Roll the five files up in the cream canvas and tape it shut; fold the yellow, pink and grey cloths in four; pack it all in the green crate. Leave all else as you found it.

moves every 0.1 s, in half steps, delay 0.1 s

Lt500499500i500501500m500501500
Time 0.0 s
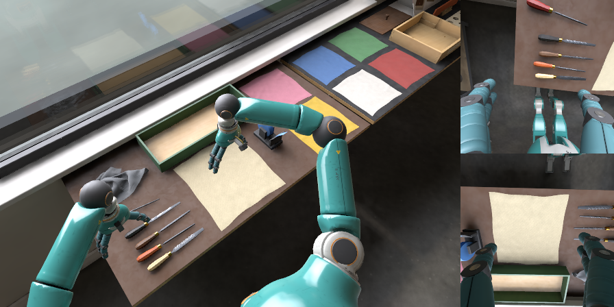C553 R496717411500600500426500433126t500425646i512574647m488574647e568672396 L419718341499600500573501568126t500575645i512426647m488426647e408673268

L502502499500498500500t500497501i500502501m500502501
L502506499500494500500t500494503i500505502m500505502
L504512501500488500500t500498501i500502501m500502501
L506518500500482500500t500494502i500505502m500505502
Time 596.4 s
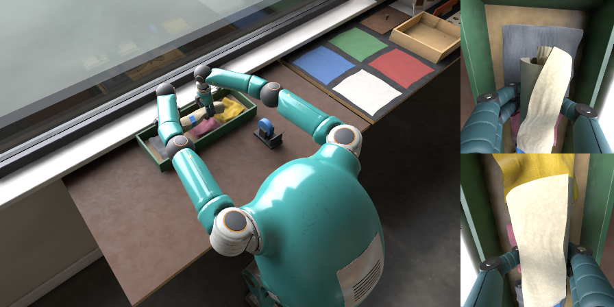C553 R469762505498600503561504421009t500486644i512512645m488513645e537703470 L435761478498600502439497579017t500516644i512482645m488483645e457701405

Lt500489496i500509497m500509497
hold
L500500500
R500502500 L500502500m500510497
R500504500 L500506500500502500500
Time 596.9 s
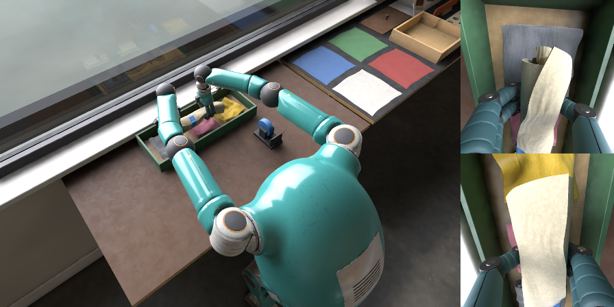C553 R469762505498600503561504421009t500486644i512512645m488513645e537703470 L435761478498600502439497579015t500515644i512483646m488483646e457701405

R500508500 L500508500
R500510500 L500510500
R500510500499500498500 L500510500
R500508500 L500510500
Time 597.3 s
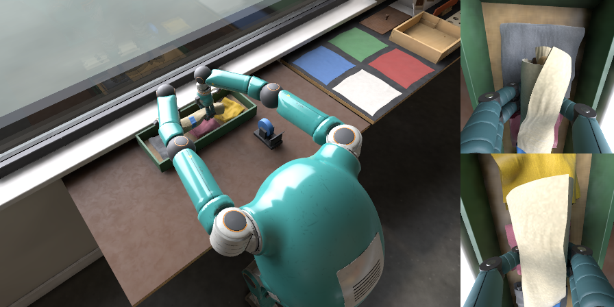C553 R469764505498600503561504421009t500486644i512512645m488513645e537704470 L435763478498600502439497580015t500515644i512483646m488483646e458702405

R500508500 L500510500t500489496
R502510499 L500510500
R500510500 L500508500
R500510500498500501500 L500508500499500498500
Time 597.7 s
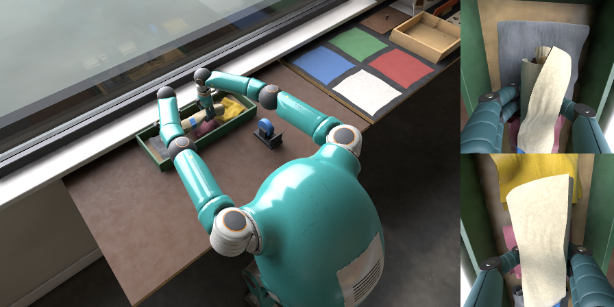C553 R469766505499600502561503421009t500486644i512512645m488513645e536705469 L435766478498600502439497580015t500515644i512483646m488483646e458703405

R500510500 L500510500i500509497
R502510499 L501510502e532510515
R502510499499500498500 L500508500e530510516
R500508500 L501508497e504504505
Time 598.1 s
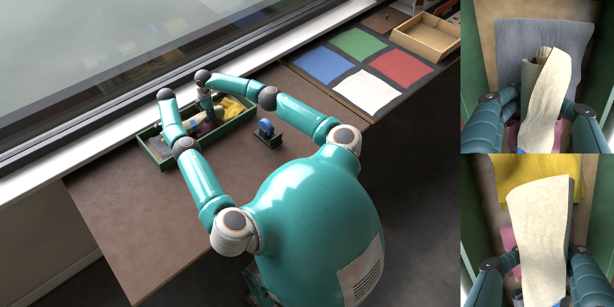C553 R469769505498600502561502421009t500486644i512512645m488513645e535707468 L435768478499600502439498580015t500515644i512483646m488483646e463705407

Le486502496
R500498500 L500498500t500491497i500507498m500508497e503500501
Lt500495499i500504500m500505499e508502504
Lt500497499i500503500m500504499
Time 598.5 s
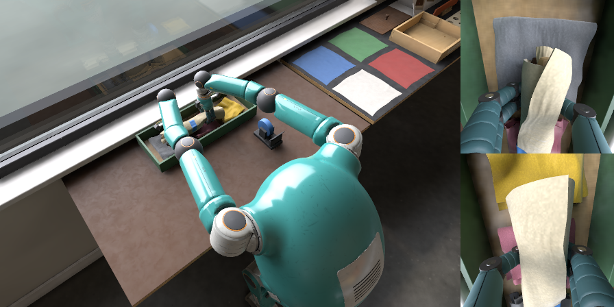C553 R469770505499600501561502421009t500486644i512512645m488513645e534707467 L435769478499600502439498580015t500515644i512483646m488483646e464706408

Lt500495498i500504499m500505499
Lt500494498i500505498m500506498
Lt500493497i500506498m500507498
L500500500t500492497e509500503
